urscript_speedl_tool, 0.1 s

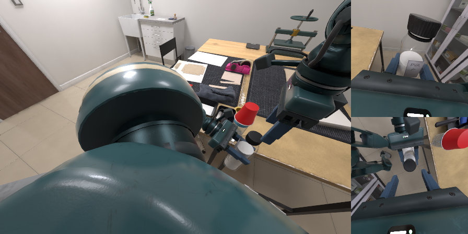R 230 228 170, 1 100 0, 58 -1 81, 62. L 238 369 168, 75 22 -62, -64 0 -77, 46. Camera 1303, 0 74 67, 100 0 0

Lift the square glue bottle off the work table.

speedl(in_tool([0.003, 0.001, 0.004, 0.00, 0.00, 0.00]), a=5) # right
rq_move(111) # right
speedl(in_tool([0.004, 0.008, 0.007, -0.06, 0.00, 0.02]), a=5) # left
rq_move(171) # left
